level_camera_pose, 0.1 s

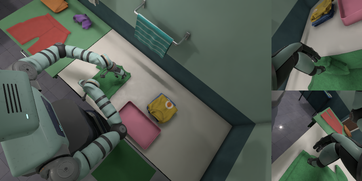R -253 970 324, 0 100 -1, -75 0 66, 30, tips 13 18 104, 18 60 106, 4 60 105. L -20 966 410, 0 100 0, -99 0 10, 22, tips 13 -22 105, 18 -56 105, 3 -57 105. Base. Camera 1037, 9 95 31, 100 -10 0
R437743331500600499425500566030t500500500i500500500m500500500 L495742352500600500401500510022t500500500i500500500m500500500 B500500500

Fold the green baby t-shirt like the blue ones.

R434746333500600500424500566029 L497745350500600500400500496023t500501500i500499500
